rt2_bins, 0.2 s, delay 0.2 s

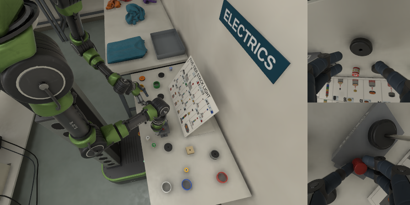R 346 -108 56, 20 21 -96, 64 71 29, 13, tips 0 -16 145, 12 15 146, -12 14 147. L 283 125 61, 44 -21 -87, 30 95 -8, 55, tips 0 36 146, 12 -35 146, -12 -35 146. Base. Camera 301 -519 947, 3 56 -83, 98 -18 -9

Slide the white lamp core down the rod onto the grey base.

0 128 129 128 128 128 74 255 128 128 128 128 128 128 128 128 128 128 128 128 128 128 128 144 128 128 128 128 128 128 128 128 128 128 128 128
